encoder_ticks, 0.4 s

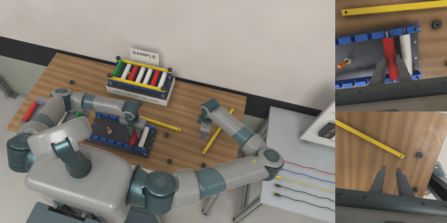R joints 69 58 -85 111 75 -81 -36, 534 -337 936, 0 0 -100, -100 0 0, 30. L joints 57 20 -85 111 58 -95 88, 460 20 871, 0 0 -100, 0 -100 0, 27. Torso joints 830. Base. Camera -146 -323 2235, 50 13 -86, 28 -96 1
2831,2707,1076,3311,2897,1122,1633,30,2694,2278,1084,3313,2713,970,3052,27,830,0,0,2048

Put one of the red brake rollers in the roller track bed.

2831,2707,1076,3310,2897,1122,1633,30,2684,2278,1079,3301,2700,982,3045,0,830,0,0,2048
